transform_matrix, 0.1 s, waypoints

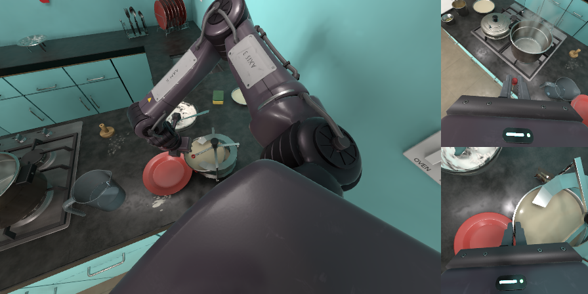R 447 -280 964, 8 -35 -93, -86 -49 11, 4. L 519 302 1216, 68 7 -73, 10 -100 0, 11. Base. Head -53 55. Camera 100 -58 1537, 34 -46 -82, -80 -60 0
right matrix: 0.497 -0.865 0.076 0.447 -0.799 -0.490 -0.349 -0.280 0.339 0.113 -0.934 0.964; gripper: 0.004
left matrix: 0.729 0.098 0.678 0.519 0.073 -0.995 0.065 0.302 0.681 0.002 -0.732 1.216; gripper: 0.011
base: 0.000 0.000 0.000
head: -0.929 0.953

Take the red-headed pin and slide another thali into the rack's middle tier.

right matrix: 0.484 -0.873 0.061 0.432 -0.806 -0.473 -0.356 -0.293 0.339 0.123 -0.933 0.964; gripper: 0.000
left matrix: 0.729 0.098 0.678 0.519 0.074 -0.995 0.065 0.303 0.681 0.003 -0.732 1.216; gripper: 0.000
head: -0.921 0.950
